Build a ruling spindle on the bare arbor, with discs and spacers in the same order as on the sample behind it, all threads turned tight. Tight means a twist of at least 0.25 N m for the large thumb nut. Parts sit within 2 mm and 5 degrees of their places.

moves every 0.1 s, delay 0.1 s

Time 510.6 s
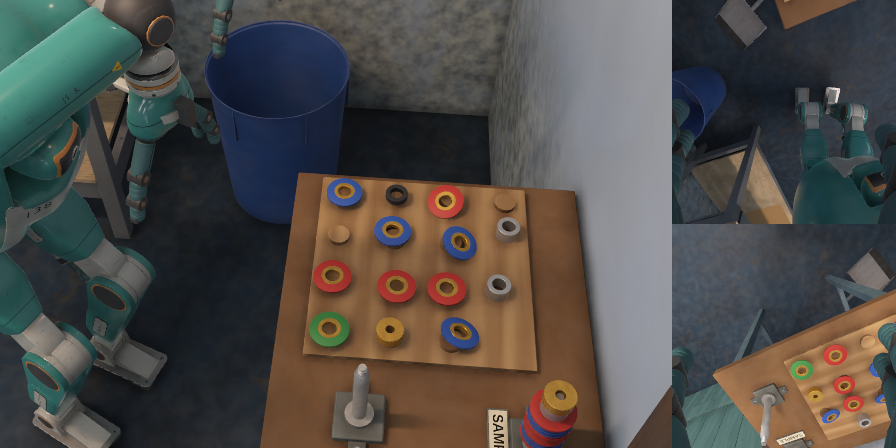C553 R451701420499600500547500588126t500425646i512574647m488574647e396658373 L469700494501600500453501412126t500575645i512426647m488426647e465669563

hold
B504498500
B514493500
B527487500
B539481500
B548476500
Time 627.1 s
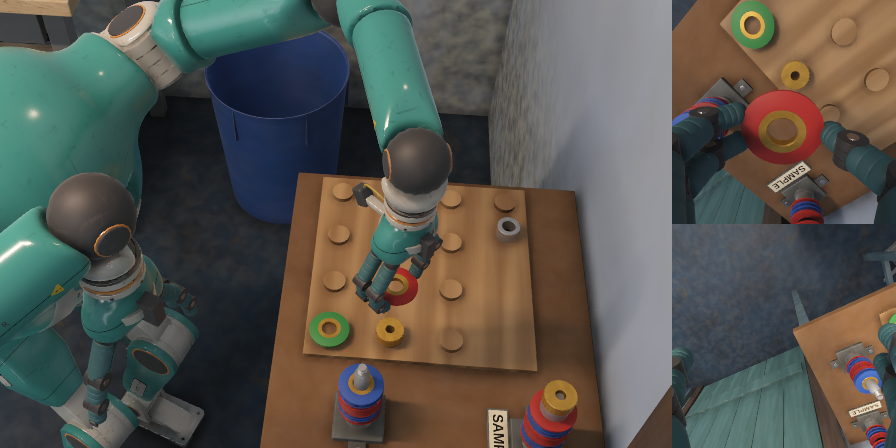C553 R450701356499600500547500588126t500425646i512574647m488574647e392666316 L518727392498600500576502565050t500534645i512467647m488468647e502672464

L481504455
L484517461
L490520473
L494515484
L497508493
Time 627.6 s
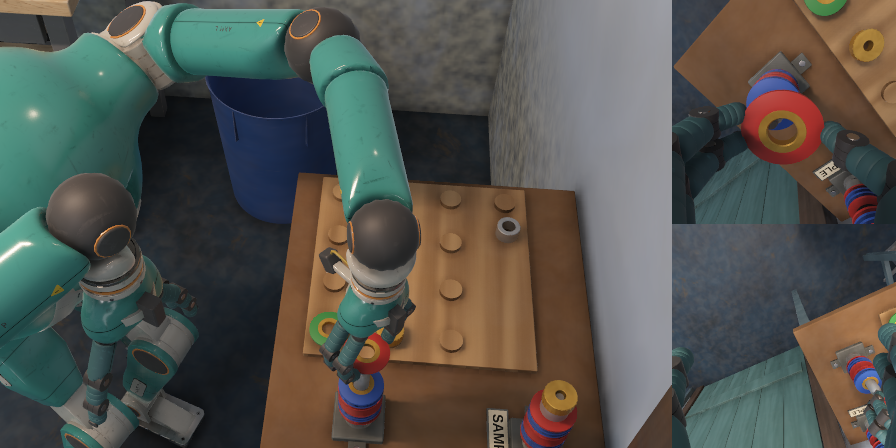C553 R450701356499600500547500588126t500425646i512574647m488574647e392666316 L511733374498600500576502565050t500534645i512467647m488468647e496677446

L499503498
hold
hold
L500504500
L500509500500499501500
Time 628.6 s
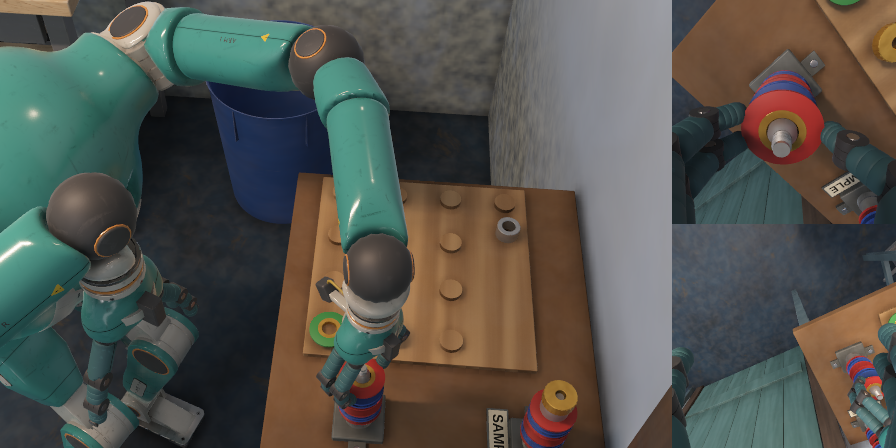C553 R450701356499600500547500588126t500425646i512574647m488574647e392666316 L511744374497600500575502566050t500534645i512467647m488468647e498681446

hold
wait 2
L500499500t500493499i500506499m500505499
L500498500t500499500i500501500m500501500
L500496500t500501500i500498500m500498500
L500493500t500502500i500497500m500497500
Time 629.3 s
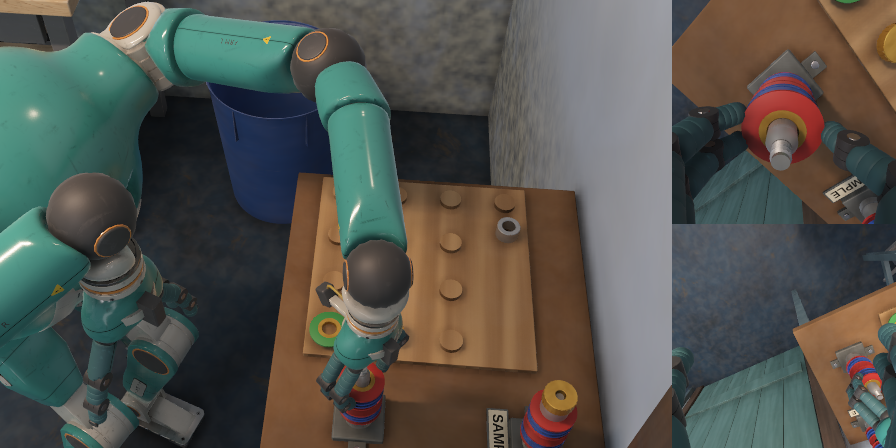C553 R450701356499600500547500588126t500425646i512574647m488574647e392666316 L511744374497600500575502566052t500535646i512466647m488467647e498681446

L501482500t500503500i500496500m500496500
L502471503t500505500i500496500m500495500
L509467512t500504500
L517471523m500498500
L525487534
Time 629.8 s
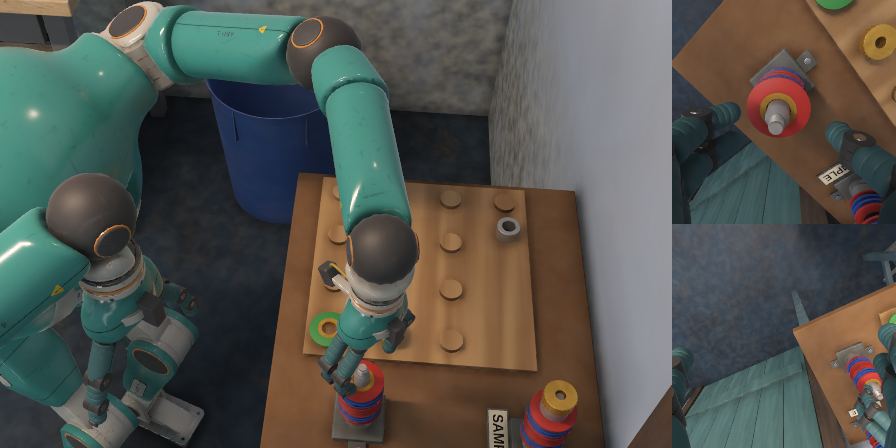C553 R450701356499600500547500588126t500425646i512574647m488574647e392666316 L515731379497600500575502566062t500540645i512461647m488461647e498676451

L529502540e514496536
L531512542
L530514541
L530516541500500499500
L530516541
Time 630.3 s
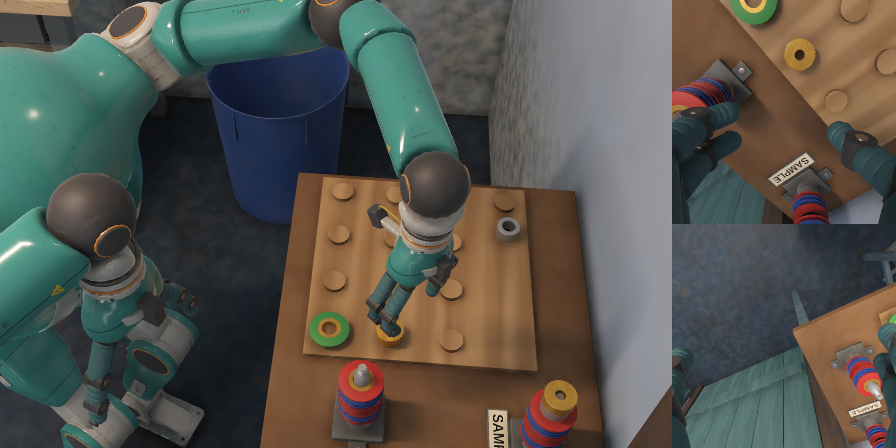C553 R450701356499600500547500588126t500425646i512574647m488574647e392666316 L529735399497600500575502566062t500540645i512461647m488461647e506677470

L530516541
L530516541
L530516540
L530515540
L530515540500500499500e502507525
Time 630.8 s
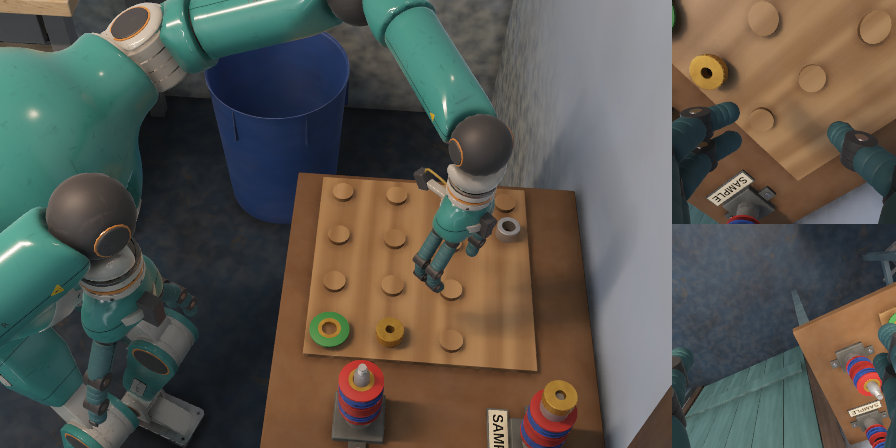C553 R450701356499600500547500588126t500425646i512574647m488574647e392666316 L547744423498600499575502566062t500540645i512461647m488461647e510682487

L530516541e501506522
L530515541
L530516541
L529514539
L526514535500500499500
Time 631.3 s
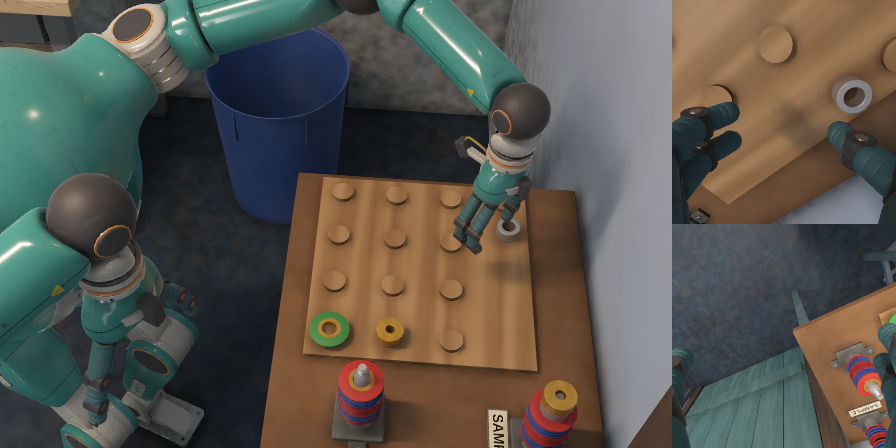C553 R450701356499600500547500588126t500425646i512574647m488574647e392666316 L563753445498600499575502566062t500540645i512461647m488461647e511687497

L521510528
L514507518
L507503509
hold
L500500500
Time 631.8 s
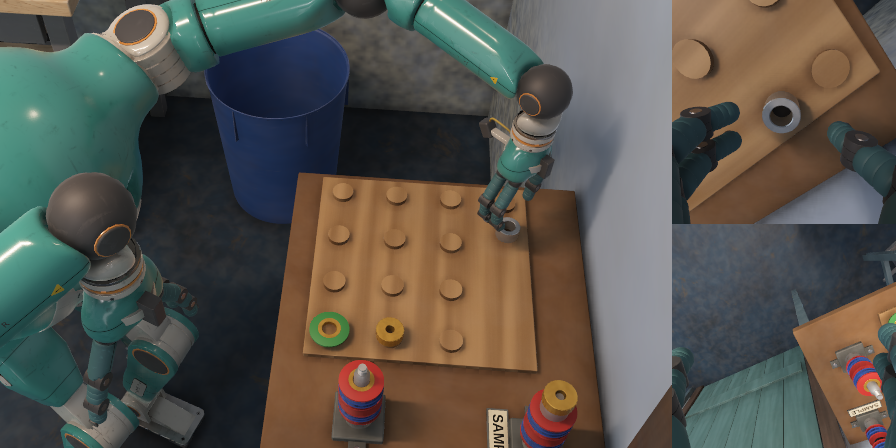C553 R450701356499600500547500588126t500425646i512574647m488574647e392666316 L569756454499600499575501566062t500540645i512461647m488461647e511690499

hold
L500502499t500496500i500504500m500504500
L501512497t500495500i500505500m500505500
L502523494500501500500t500495500i500505500m500505500
L501527495t500495500i500505500m500505500
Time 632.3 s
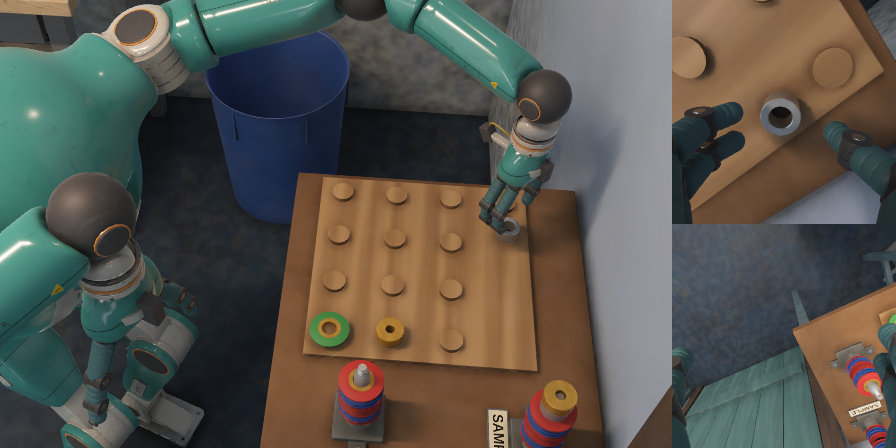C553 R450701356499600500547500588126t500425646i512574647m488574647e392666316 L570761453499600499576501565054t500536645i512465647m488465647e512693498

L500523497t500499500i500501500m500501500
L500513500t500494499i500505499m500505499
Lt500498500i500502500m500502500
L500500500t500493499i500505499m500506499
Lt500500501i500501500m500501500
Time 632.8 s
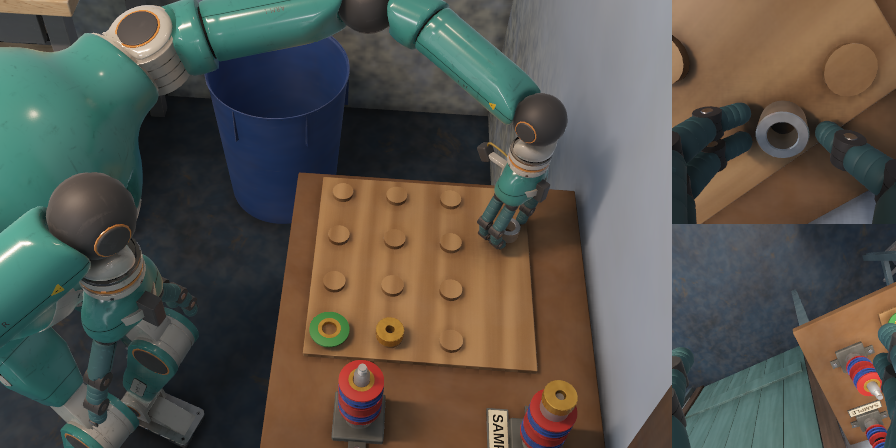C553 R450701356499600500547500588126t500425646i512574647m488574647e392666316 L570767452499600499576501565044t500531645i512469646m488470646e512696497

Lt500497500i500503500m500503500
Lt500496500i500504500m500504500
Lt500495500
Lt500495500i500504500m500504500
Lt500496500i500504500m500504500
Lt500501500i500504500m500504500
Lt500501500i500504500m500504500
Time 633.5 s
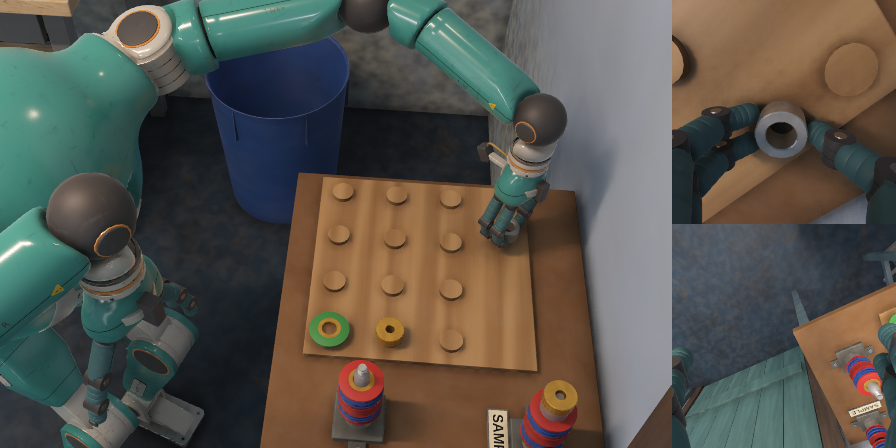C553 R450701356499600500547500588126t500425646i512574647m488574647e392666316 L570767452499600499576501565031t500524645i512476646m488477646e512696497

Lt500499500i500499500m500499500
Lt500492498i500501499m500502499
Lt500488496i500506498m500505498
Lt500487495i500510497m500510497
Lt500489496
hold
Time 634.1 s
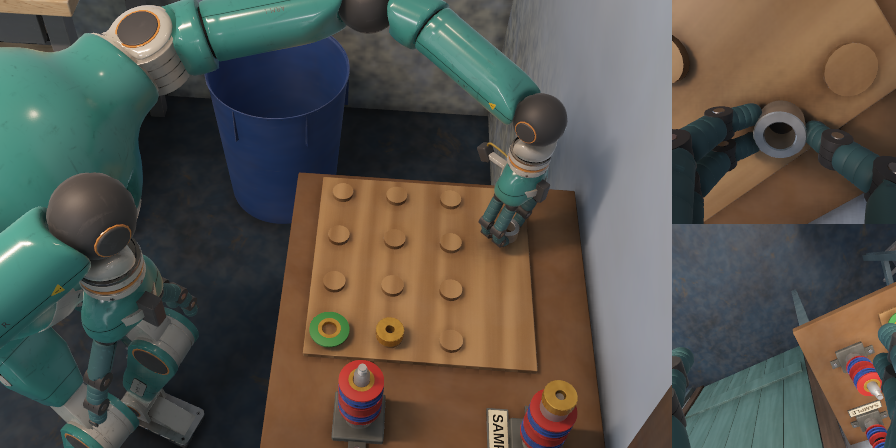C553 R450701356499600500547500588126t500425646i512574647m488574647e392666316 L570767452499600499576501565027t500522644i512477646m488478646e512696497

hold
L498489497
L495479493
L487474482
L478475472
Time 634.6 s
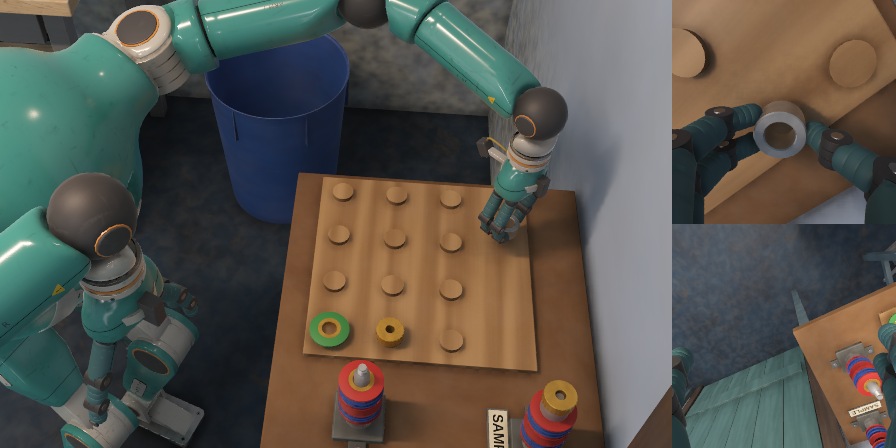C553 R450701356499600500547500588126t500425646i512574647m488574647e392666316 L567760448499600499576501565027t500522644i512477646m488478646e512692497

L473478465e497482489
L471482462
L470484461499499501500
L470486461
L471484461
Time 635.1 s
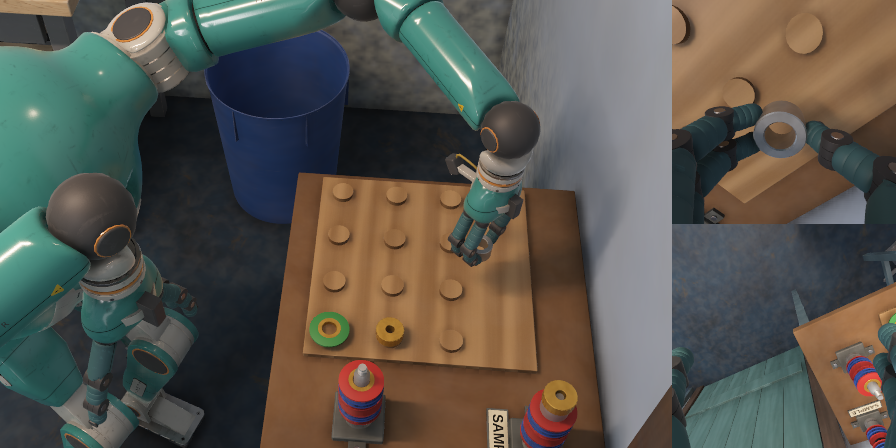C553 R450701356499600500547500588126t500425646i512574647m488574647e392666316 L552750428499600499575502566027t500522644i512477646m488478646e510685490

L470484461499500500500
L470484461
L471485462499500501500
L470484461
L470485461e492490471
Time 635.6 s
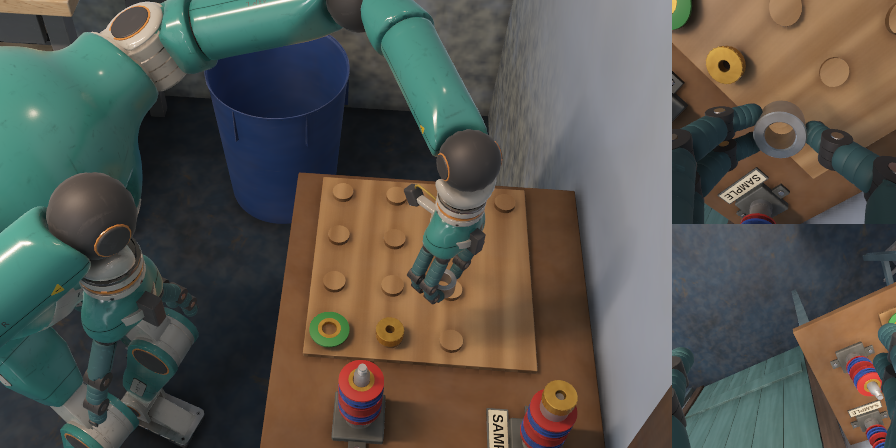C553 R450701356499600500547500588126t500425646i512574647m488574647e392666316 L536742407499600497575503566027t500522644i512477646m488478646e508680477

L470484461499500500500e490488470
L471485462
L471485462499500500500
L471485461
L473485464499500500500
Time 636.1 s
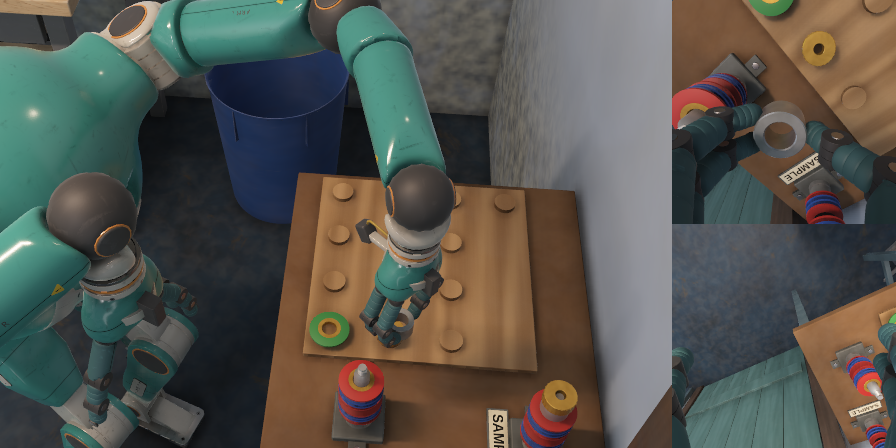C553 R450701356499600500547500588126t500425646i512574647m488574647e392666316 L518733384499600496575503566027t500522644i512477646m488478646e502675460

L475487467
L481490475
L488494485
L494496493
hold
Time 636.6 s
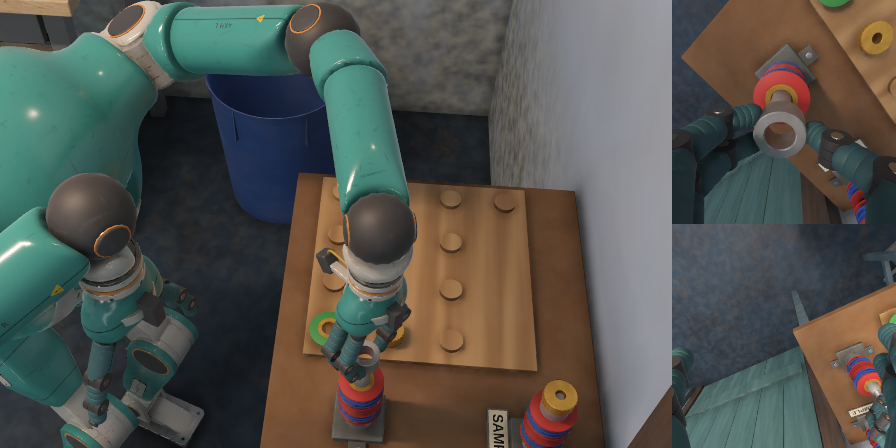C553 R450701356499600500547500588126t500425646i512574647m488574647e392666316 L511729374499600496575504566027t500522644i512477646m488478646e497674449

hold
hold
L501512500
L501524500500501501500
L500528501
L500523501500500500500
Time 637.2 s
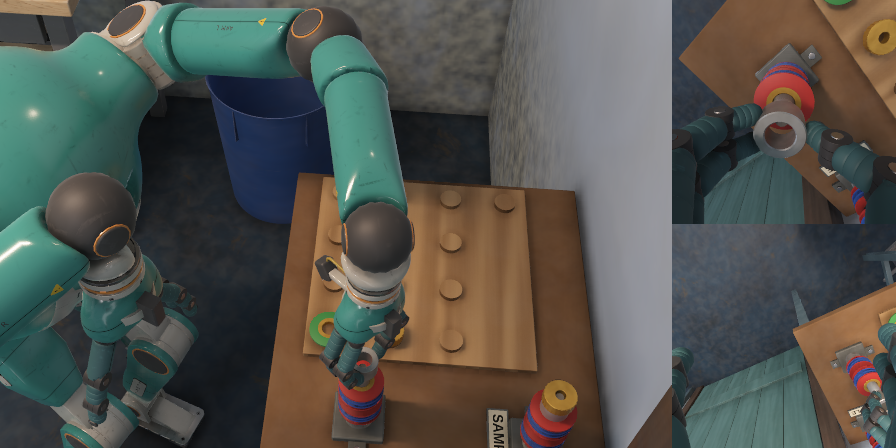C553 R450701356499600500547500588126t500425646i512574647m488574647e392666316 L511737374498600496576504565027t500522644i512477646m488478646e498678449

L500513500
hold
hold
Lt500492498i500507498m500508498
L500498500t500497499i500503499m500503499
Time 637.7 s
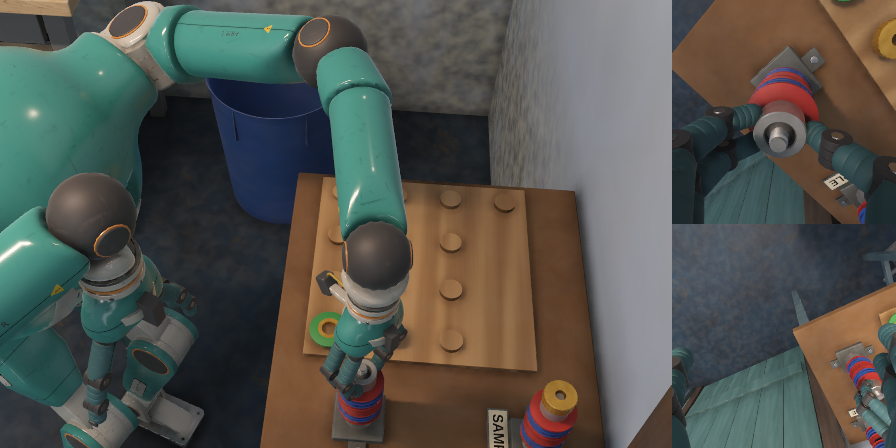C553 R450701356499600500547500588126t500425646i512574647m488574647e392666316 L511740374498600496576504565027t500522644i512477646m488478646e499679449

L500496500t500501500i500499500m500499500
L500493500t500502500i500498500m500498500
L500482500t500503500i500497500m500497500
L501469501t500504500i500496500m500496500
L502459505500499500500t500513500i500488500m500488500
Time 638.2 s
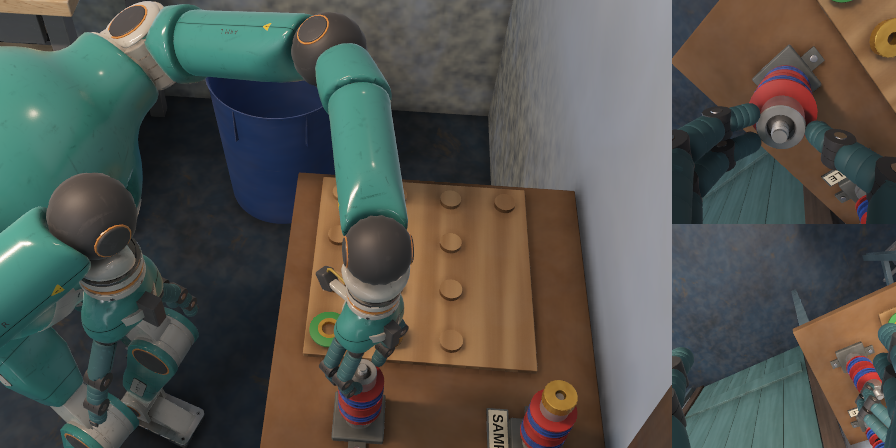C553 R450701356499600500547500588126t500425646i512574647m488574647e392666316 L511735374498600496576504565033t500525645i512474646m488475646e498676449

L503457512501498500500t500516500i500486500m500485500
L508475526501497500500
L513499538501495500500i500493500
L513523539501494500500e515499538
L510538533501495500500
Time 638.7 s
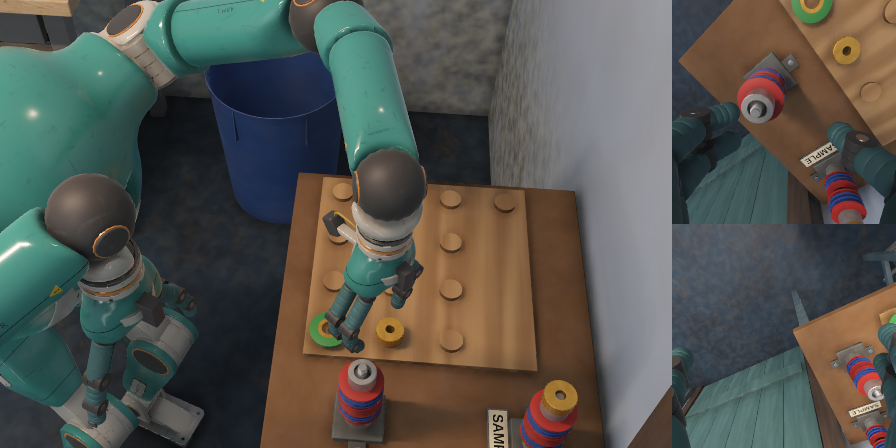C553 R450701356499600500547500588126t500425646i512574647m488574647e392666316 L515723387499600497572503570064t500541645i512460646m488460646e501670463

L508545529501495500500t500501501
L508546526501494500500
L508544525501494501500
L507540523501495501500
L505531517501497500500
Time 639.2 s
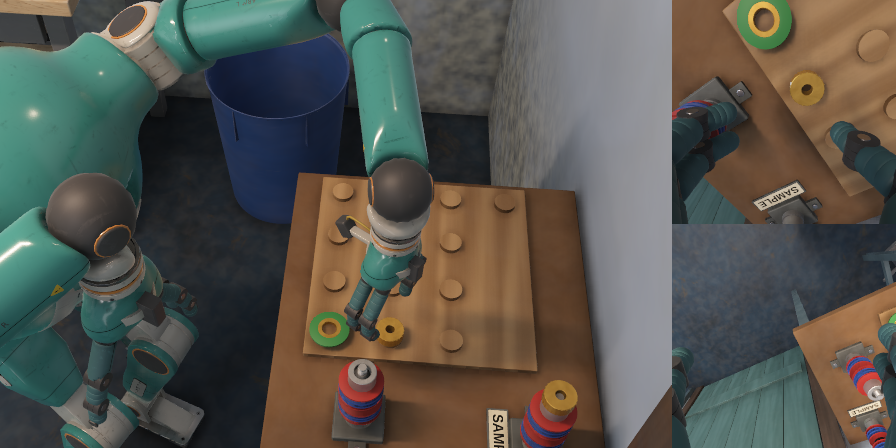C553 R450701356499600500547500588126t500425646i512574647m488574647e392666316 L520749403499600498563502577066t500542646i512459646m488460646e507678476

L503521512
L501510506
hold
hold
hold
L502512497t500495500i500505501m500505501
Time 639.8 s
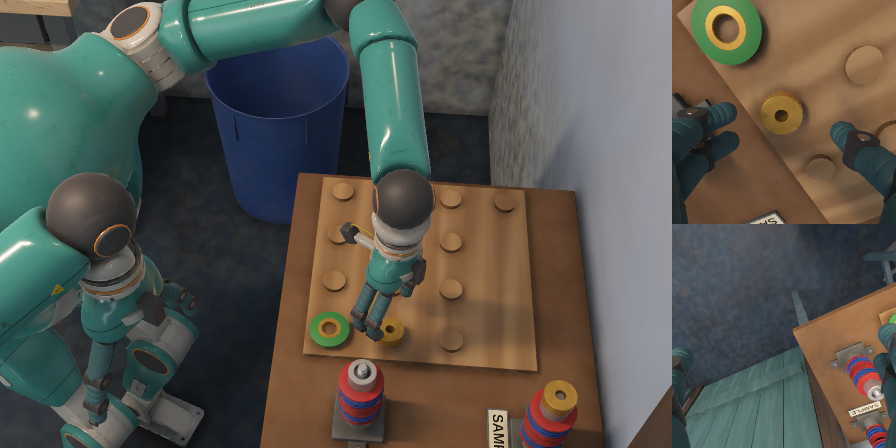C553 R450701356499600500547500588126t500425646i512574647m488574647e392666316 L521755406499600499563502578066t500542646i512459646m488460646e508680478

L504524495
L503527496i500505500m500505500
L502522498t500495500i500505500m500505500
L500513500t500496499i500503499m500503499
Lt500497500i500503500m500502500
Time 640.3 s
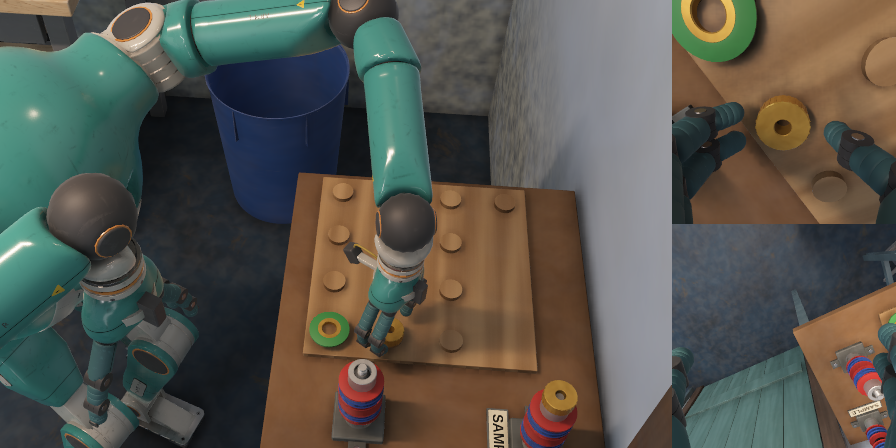C553 R450701356499600500547500588126t500425646i512574647m488574647e392666316 L522766404499600499563501578053t500536646i512465647m488466647e510686475

Lt500496500i500503500m500503500
Lt500491498i500507499m500507499
Lt500496500i500503500m500504500
Lt500495500i500504500m500505500
Lt500497501i500504501m500504501
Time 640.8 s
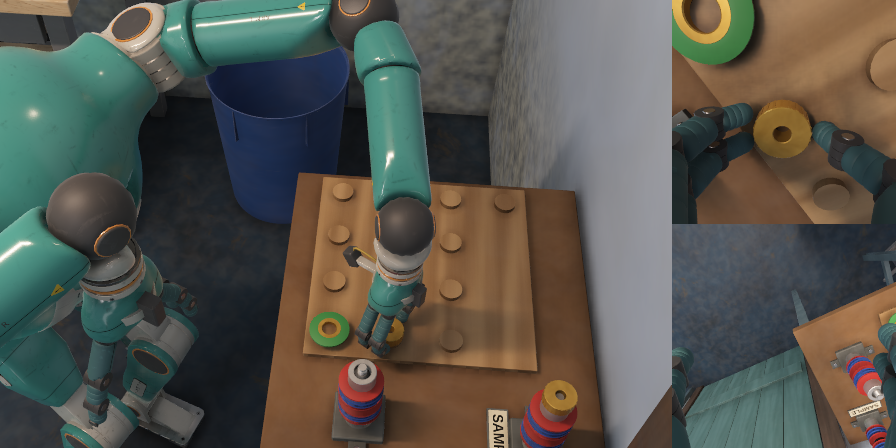C553 R450701356499600500547500588126t500425646i512574647m488574647e392666316 L522766405499600499563502578040t500528645i512471646m488472646e510686475

Lt500496500m500504500
Lt500495500i500505500m500505500
Lt500501500i500505500m500501500
Lt500497499i500503499m500502499
Lt500492497i500505498m500506498
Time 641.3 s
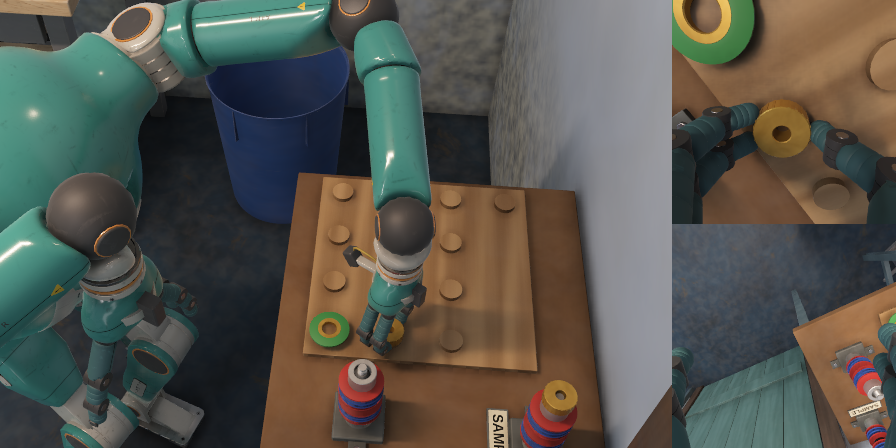C553 R450701356499600500547500588126t500425646i512574647m488574647e392666316 L522766405499600499563502578034t500526645i512475647m488475647e510686475

Lt500487496i500508497m500508497
Lt500490497i500506498m500506498
Lm500506499
Li500507499
Lm500507499
Li500507498
Lt500490497
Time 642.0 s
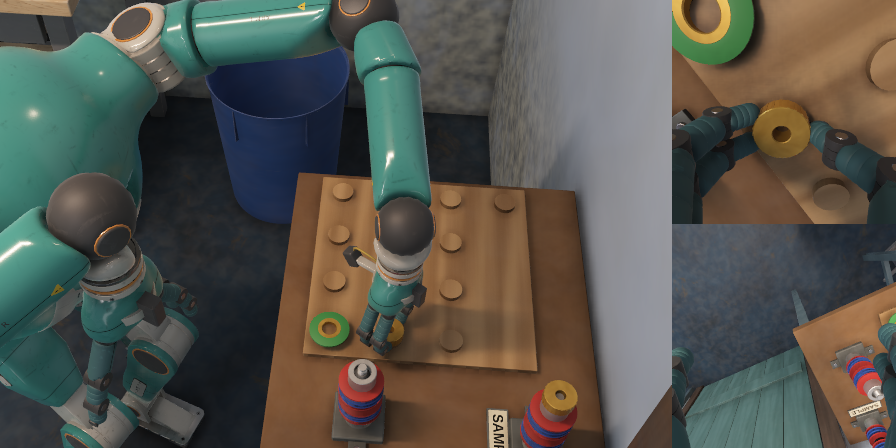C553 R450701356499600500547500588126t500425646i512574647m488574647e392666316 L522766405499600499563502578032t500525645i512475647m488476646e510686475

L500498499i500508498m500508498
L500488498t500489497
L499475495500499500500
L498462488500497500500e492481491
L496455481501495500500t500488497i500509498m500509498
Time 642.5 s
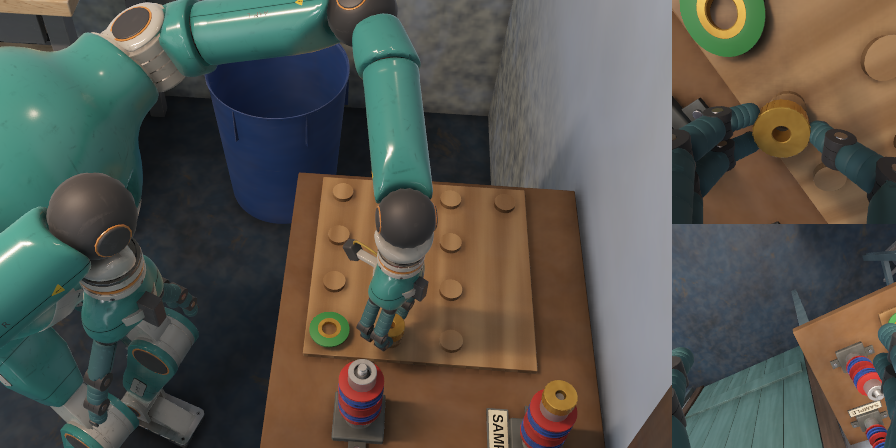C553 R450701356499600500547500588126t500425646i512574647m488574647e392666316 L521756402499600499561502579032t500525645i512475646m488476647e508681474

L495453475501494500500t500488496m500509497
L494454472500494500500
L494456469500494500500i500510497m500510497
L493460466500494500500
L491471461500494499500
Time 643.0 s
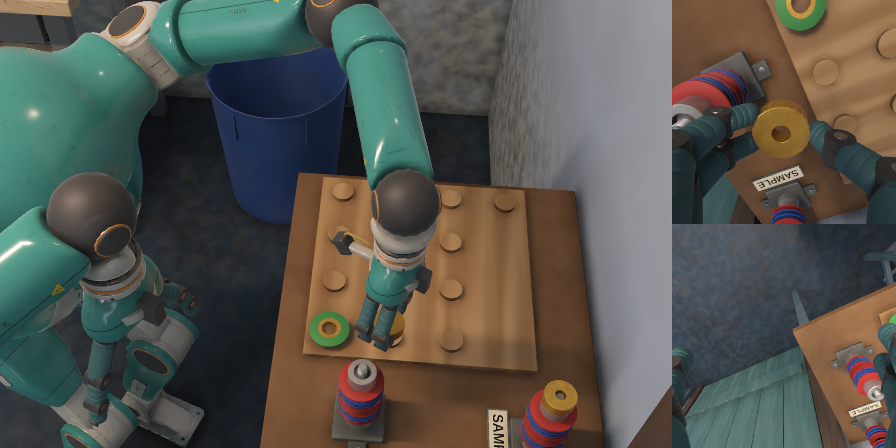C553 R450701356499600500547500588126t500425646i512574647m488574647e392666316 L518732387499600499552501586032t500524645i512475646m488476646e501673459

L491483459500495499500
L493494466500497500500
L496499477
L499501489
hold
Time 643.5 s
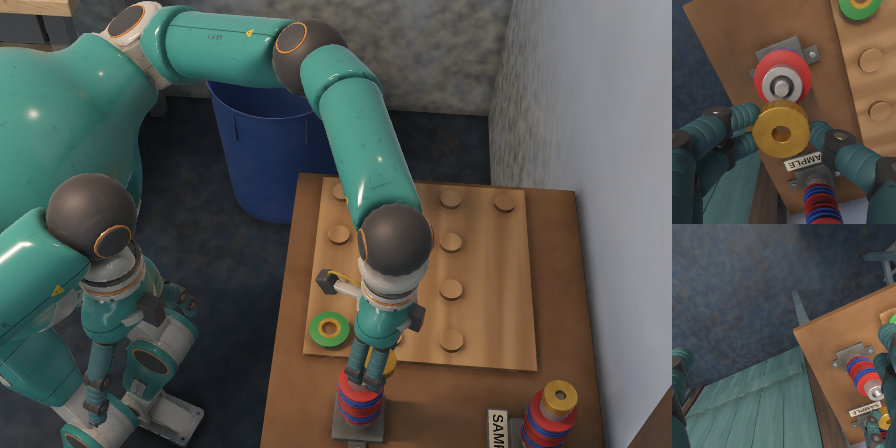C553 R450701356499600500547500588126t500425646i512574647m488574647e392666316 L515728371499600500547501588032t500524645i512475646m488476646e493676442

L500500500
hold
L499500501
L494503504
L489506507499499500500
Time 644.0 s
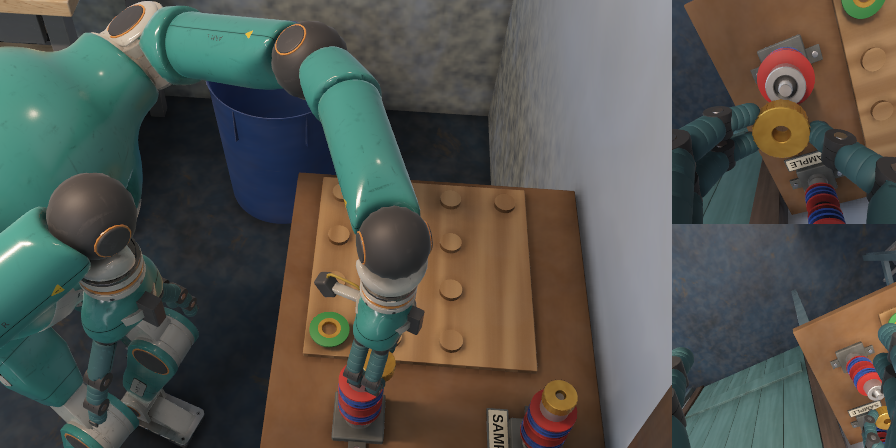C553 R450701356499600500547500588126t500425646i512574647m488574647e392666316 L514729372499600499547501588032t500524645i512475646m488476646e494675444

L489509507
L492510505
L496507503
hold
hold
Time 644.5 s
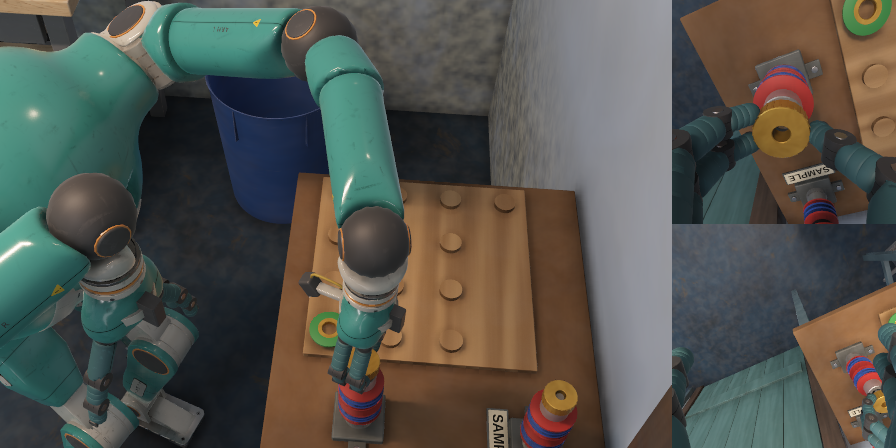C553 R450701356499600500547500588126t500425646i512574647m488574647e392666316 L511733374499600498547502588032t500524645i512475646m488476646e496674448

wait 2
L500500499
L500501499
L500502500
L500503500
L500503500
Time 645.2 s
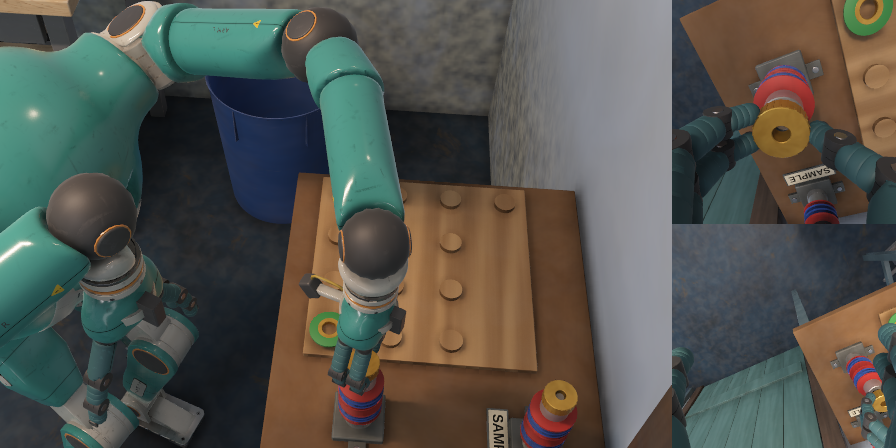C553 R450701356499600500547500588126t500425646i512574647m488574647e392666316 L511734374499600499547502588032t500524645i512475646m488476646e496675448

L500503500
L501503500
L501504500
L500499500
hold
hold
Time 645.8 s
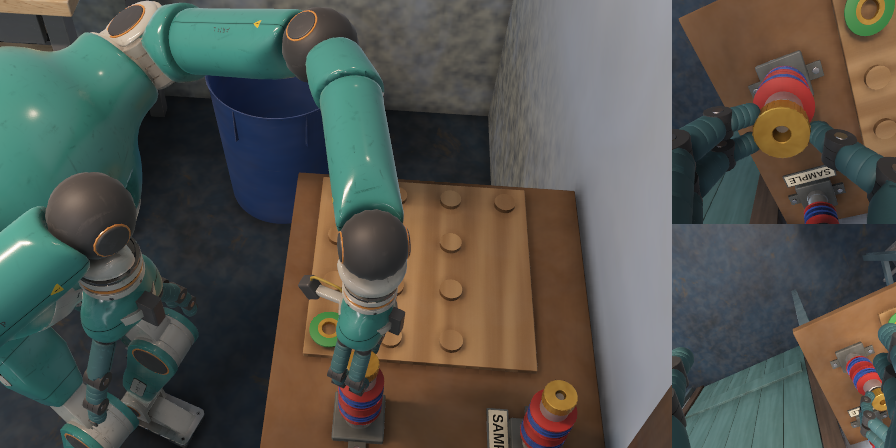C553 R450701356499600500547500588126t500425646i512574647m488574647e392666316 L510734374499600498547502588032t500525645i512476646m488476646e496675448

hold
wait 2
L501500500501504499500
L501500500501508499500
L501500500501512499500
L501500500501516500500
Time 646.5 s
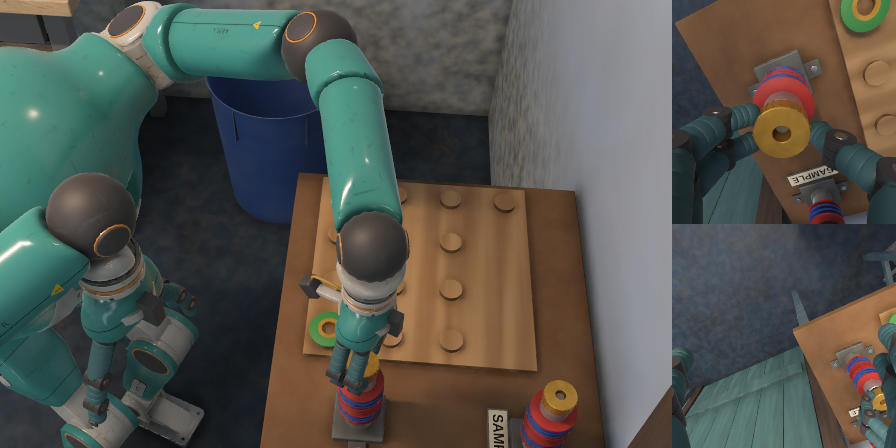C553 R450701356499600500547500588126t500425646i512574647m488574647e392666316 L510734374500600500556500583032t500525645i512476646m488476646e496675447

L500500500501525500500
L500500500500534499500
L500500500500543499500
L500500500500550500500
L500500500500553500500
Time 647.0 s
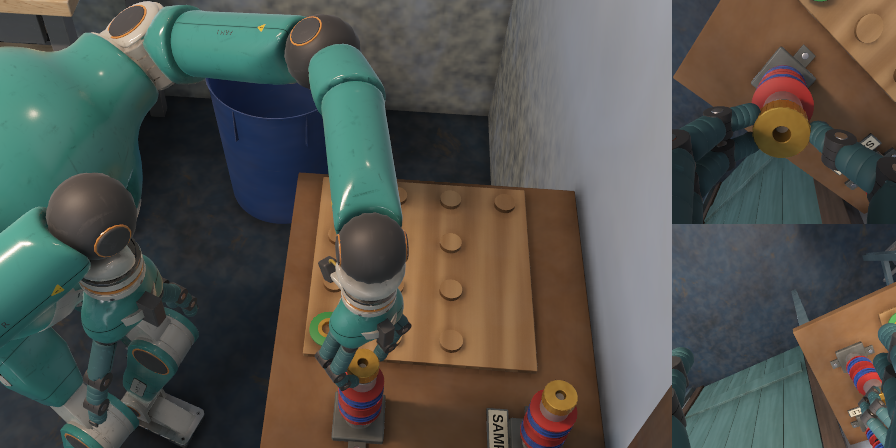C553 R450701356499600500547500588126t500425646i512574647m488574647e392666316 L511734374500600500596500529032t500525645i512476646m488476646e497678447

L500500500500554500500
L500500500500554499500
L499500501500554499500
L499500501500554499500
L500500501500554500500e501502500
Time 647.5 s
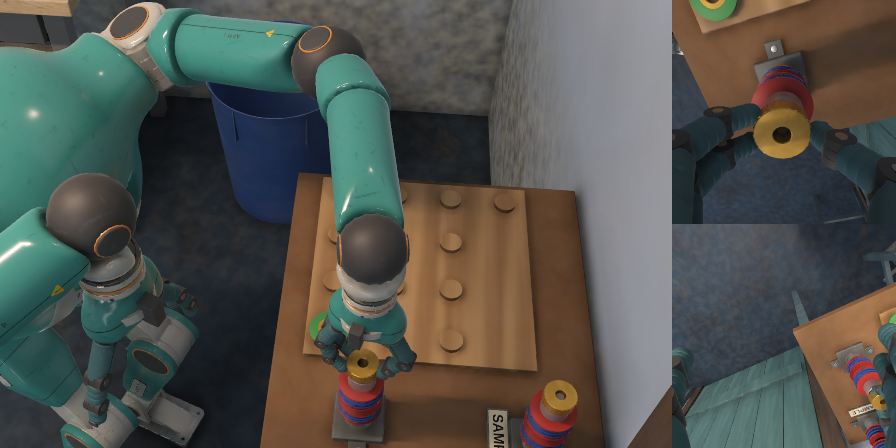C553 R450701356499600500547500588126t500425646i512574647m488574647e392666316 L511734374500600500582500443032t500525645i512476646m488477646e499682447

L500500501500554500500
L500500501500553499500t500487496i500508498m500508498
L500500501500553499500
L500500501500553500500
L500500501500553500500
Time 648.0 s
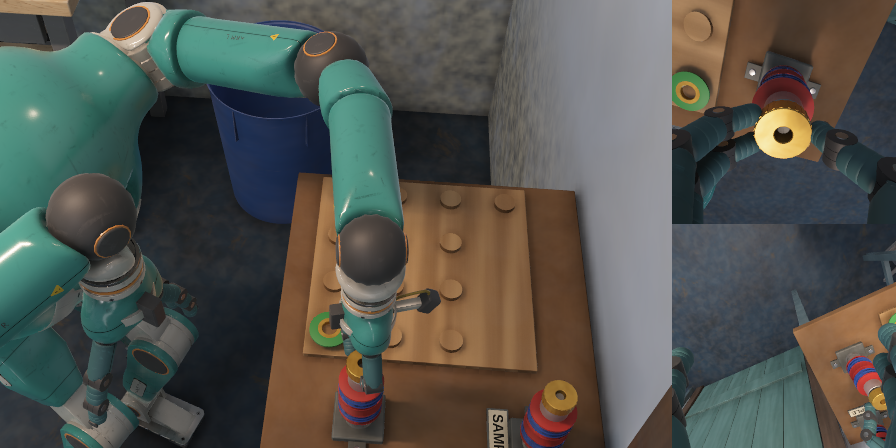C553 R450701356499600500547500588126t500425646i512574647m488574647e392666316 L510734374500600500498500400032t500525645i512477646m488477646e500684447

L500500501499554500500
L500500501499554500500
L501500501500553500500
L501500501500553500500
L501500501500554500500
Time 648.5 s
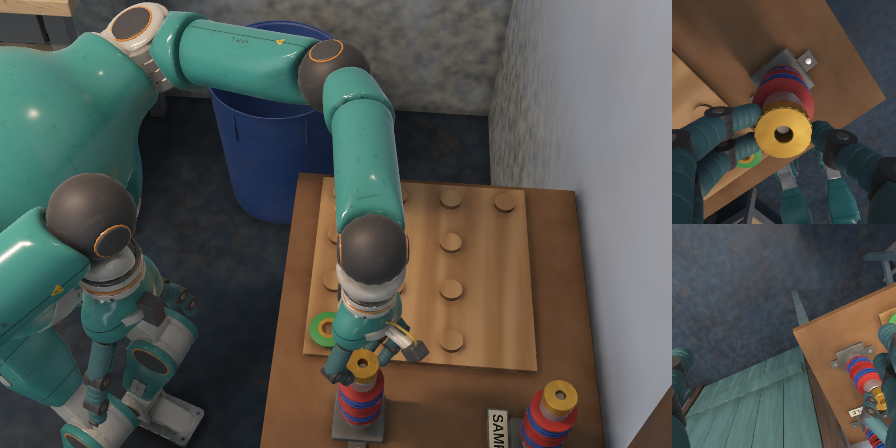C553 R450701356499600500547500588126t500425646i512574647m488574647e392666316 L510734374500600500410500456032t500526645i512477646m488477646e501688446

L501500501500554500500
L501500501499553500500
L501500501499553500500e501500502
L501500501500553500500
L501500500500553500500
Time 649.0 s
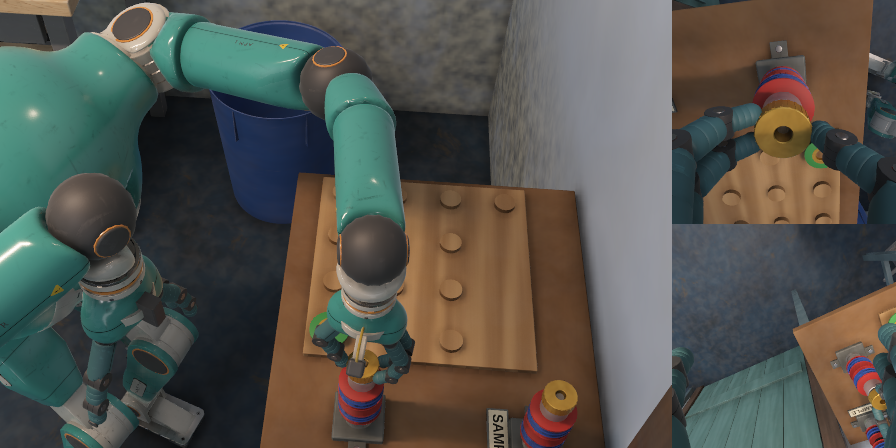C553 R450701356499600500547500588126t500425646i512574647m488574647e392666316 L510734374500600500410500543032t500525645i512477646m488477646e501689446

L501500500500552500500
L501500500499543500500
L500500500500531500500
L500500500500516500500
hold
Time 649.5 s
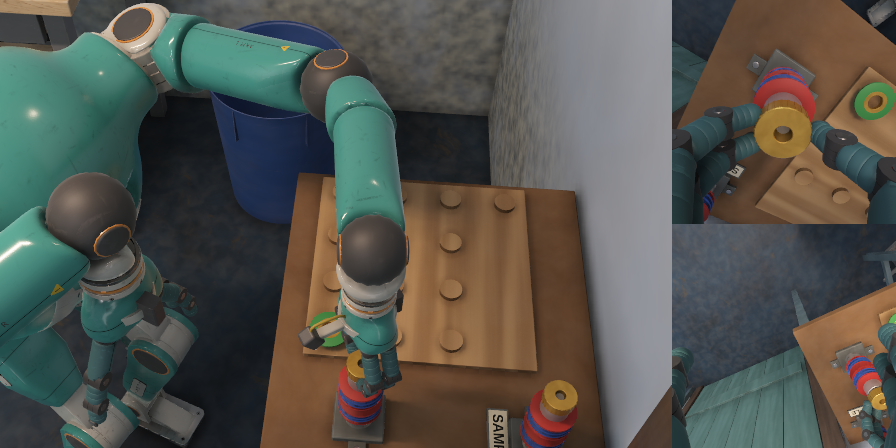C553 R450701356499600500547500588126t500425646i512574647m488574647e392666316 L510734374500600501464499593032t500525645i512476646m488477646e501690446

L501500500500501500500
hold
hold
L500500500500498500500t500490497i500506499m500506499
L500500500500495500500t500497499i500502499m500502499
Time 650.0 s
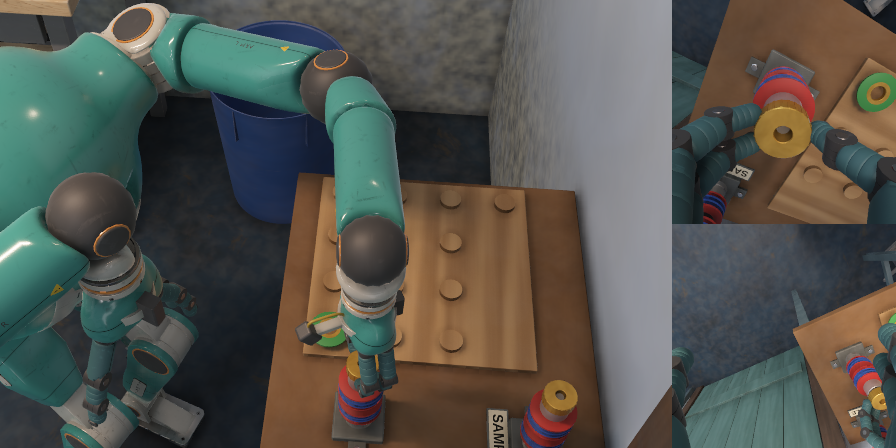C553 R450701356499600500547500588126t500425646i512574647m488574647e392666316 L510734374500600500466500594032t500525645i512476646m488477646e501690446

L501500500500488500500t500501500i500499500m500499500
L501500500500480500500t500502500i500498500m500498500
L500500500500465500500i500498500
L499500500500453500500
L500500500500446500500
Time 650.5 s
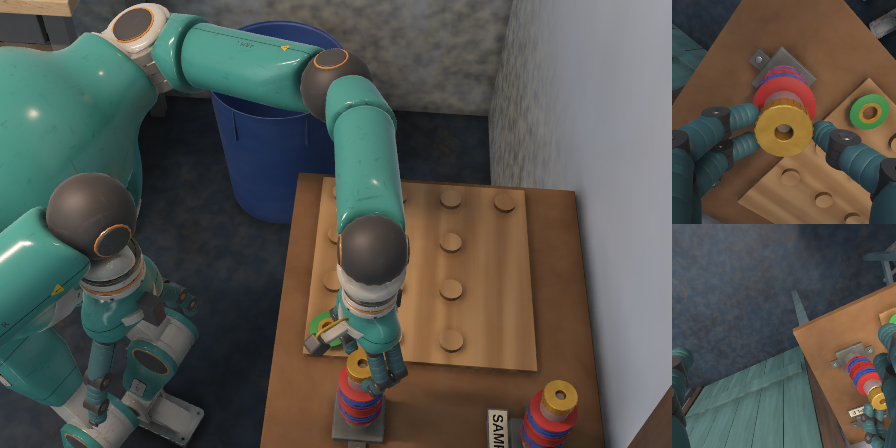C553 R450701356499600500547500588126t500425646i512574647m488574647e392666316 L511734374500600500431500572036t500528645i512474646m488475646e501690446

L500500500500445501500
L500500500500445501500
L500500500501445500500m500499500e498494502
L500500500501445500500
L501500500500445500500m500499500
